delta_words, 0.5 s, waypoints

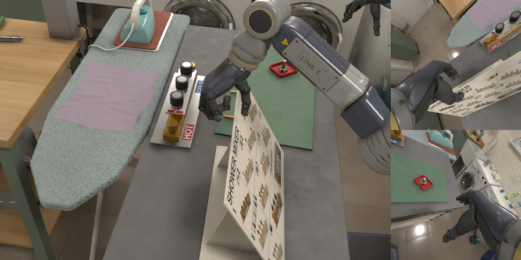R 561 692 1293, 0 100 0, -67 0 74, 96, tips 15 -12 123, 21 106 124, 4 106 125, -13 107 122, -28 104 102. L 92 586 707, 31 95 -5, 94 -31 -14, 40, tips 15 -19 124, 23 -74 125, 6 -74 125, -10 -40 66, -21 -39 59. Base. Camera 893, 2 67 74, 100 -3 0

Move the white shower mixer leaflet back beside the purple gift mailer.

R right 0 tipaway 0 L right 27 up 21 near 5 tipaway 0 open 25t500513500i500487500m500487500r500500500l500500500 B500500500
